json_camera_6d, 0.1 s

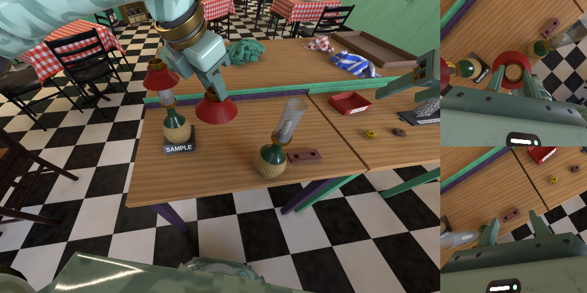R 366 -105 305, 9 6 99, 99 12 -10, 63. L -11 -125 335, 31 34 89, 64 62 -46, 39. Camera 507, 0 -61 -80
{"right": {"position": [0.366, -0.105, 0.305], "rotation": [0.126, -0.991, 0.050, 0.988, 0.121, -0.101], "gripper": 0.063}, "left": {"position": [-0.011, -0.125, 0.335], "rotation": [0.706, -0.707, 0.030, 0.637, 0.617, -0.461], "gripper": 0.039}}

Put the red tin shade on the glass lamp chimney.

{"right": {"position": [0.365, -0.105, 0.305], "rotation": [0.126, -0.991, 0.050, 0.988, 0.120, -0.100], "gripper": 0.063}, "left": {"position": [0.035, -0.142, 0.310], "rotation": [0.704, -0.710, 0.023, 0.637, 0.617, -0.462], "gripper": 0.033}}
